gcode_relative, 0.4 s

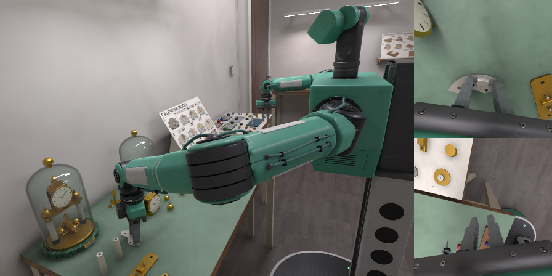R 427 -522 955, 0 0 -100, -91 -42 0, 16. L 597 504 867, 6 10 -99, -82 57 0, 33. Base. Camera 108 936 1383, 42 -84 -34, -90 -43 -7

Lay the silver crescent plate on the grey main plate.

T2 G91 G1 X0.4 Y0.3 Z-0.7 A-0.4 B-0.2 C0.0 S0.0
